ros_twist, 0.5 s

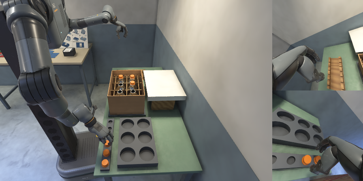R 264 -337 95, 0 1 -100, 78 -63 0, 56, tips 17 10 124, 27 83 125, 6 83 124, -13 40 67. L 479 401 452, 1 0 -100, -90 -43 -1, 44, tips 17 -16 124, 26 -77 124, 6 -77 125, -13 -40 66. Base. Camera 332 -850 832, 17 77 -61, 98 -21 1

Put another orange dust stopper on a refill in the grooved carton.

right_twist: {linear: {x: 0.018, y: 0.020, z: -0.088}, angular: {x: -0.01, y: 0.01, z: 0.00}}
right_gripper: {position: 0.040}
right_thumb: {thumb_x: 0.000, thumb_y: 0.018, thumb_z: 0.000}
right_index: {index_x: -0.001, index_y: -0.015, index_z: 0.000}
right_middle: {middle_x: 0.000, middle_y: -0.017, middle_z: 0.000}
right_ring: {ring_x: 0.000, ring_y: 0.000, ring_z: 0.000}
left_twist: {linear: {x: 0.000, y: 0.000, z: 0.000}, angular: {x: 0.00, y: 0.00, z: 0.00}}
left_gripper: {position: 0.045}
left_thumb: {thumb_x: 0.000, thumb_y: 0.000, thumb_z: 0.000}
left_index: {index_x: 0.000, index_y: 0.000, index_z: 0.000}
left_middle: {middle_x: 0.000, middle_y: 0.000, middle_z: 0.000}
left_ring: {ring_x: 0.000, ring_y: 0.000, ring_z: 0.000}
cmd_vel: {linear: {x: 0.000, y: 0.000}, angular: {z: 0.000}}
